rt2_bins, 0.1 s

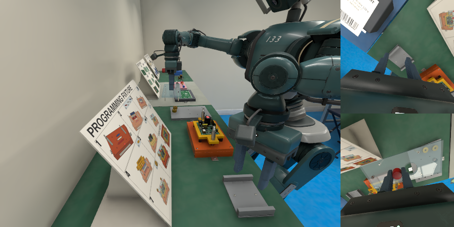R 453 -110 207, 1 0 -100, -14 -99 0, 23. L 314 382 143, 0 0 -100, 51 -86 0, 45. Base. Camera 487 633 400, -3 -91 -41, -100 4 -2

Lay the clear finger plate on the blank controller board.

0 116 141 129 128 128 128 255 128 128 128 128 128 128 151 128 128 128
